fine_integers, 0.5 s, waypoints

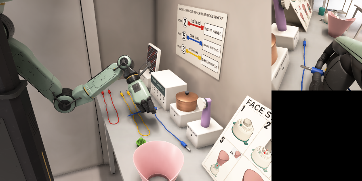R 24 -618 74, -2 -43 -90, -100 3 1, 1, tips 22 41 128, 25 68 130, 8 55 75, -13 52 67. Base. Camera -861 -481 639, 89 -6 -45, -9 -100 -5
2396,-61841,7429,19393,-19997,4327,88,2177,4106,12755,2457,6750,12988,805,5457,7526,-1350,5224,6676,0,0,0

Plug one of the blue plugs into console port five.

12223,-60996,4435,22526,-17138,5095,0,2570,5810,11926,2757,5250,12088,806,5413,7562,-1347,5173,6686,2,0,0
